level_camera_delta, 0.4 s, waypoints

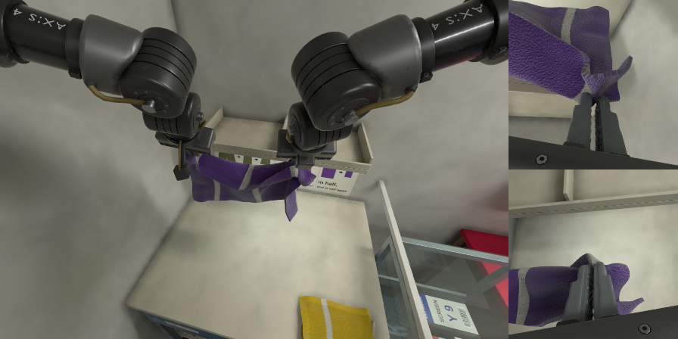R 106 315 418, 4 79 62, 100 0 -7, 4. L -154 315 448, -12 79 60, -97 -21 8, 6. Base. Head 0 40. Camera 978, 0 65 76, 100 0 0

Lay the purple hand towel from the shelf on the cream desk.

R499507500500500500496 L501507500500500500501 B500500500
